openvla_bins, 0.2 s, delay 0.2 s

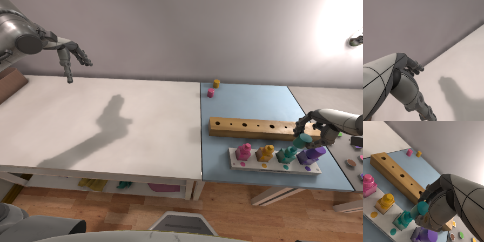R 393 56 458, 1 64 77, -11 -77 63, 27, tips 15 26 134, 26 69 136, 7 70 135, -11 47 60. L -397 -197 560, 0 64 77, -7 76 -64, 104, tips 9 10 133, 25 -112 135, 6 -113 135, -11 -113 131. Base. Camera 540, 0 -64 -77

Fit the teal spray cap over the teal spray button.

128 128 128 128 128 128 30 128 128 128 128 128 128 128 128 128 128 128 128 128 128 128 128 128 128 255 128 128 128 128 128 128 128 128 128 128 128 128 128 128 128
